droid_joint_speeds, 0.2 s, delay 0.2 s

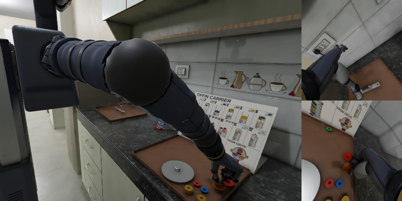R joints 62 87 -97 97 42 -30 67, 455 -550 40, 0 0 -100, 92 -39 0, 1, tips 14 33 125, 16 56 126, 6 43 68, -10 40 60, -20 39 54. L joints 75 70 -60 106 63 -66 35, 590 355 317, 17 0 -98, -98 3 -17, 96, tips 15 37 106, 21 -130 107, 4 -131 108, -13 -131 105, -30 -124 84. Torso joints 791. Base. Camera -26 -742 426, 61 76 -23, 78 -62 4

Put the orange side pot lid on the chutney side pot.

[0.22, -0.09, 0.30, 0.42, 0.04, -0.78, 0.20, 1.00, 0.005, 0.002, 0.000, 0.000, 0.000, 0.000, 0.000, 0.000, -0.007, 0.000, 0.000, 0.000, 0.000, 0.005, -0.004, 0.00, -0.01, 0.00, -0.01, 0.00, 0.00, 0.00, 0.00, 0.000, 0.000, 0.000, 0.000, 0.000, 0.000, 0.000, 0.000, 0.000, 0.000, 0.000, 0.000, 0.000, 0.000, 0.000, 0.000, 0.000, 0.000, 0.00]
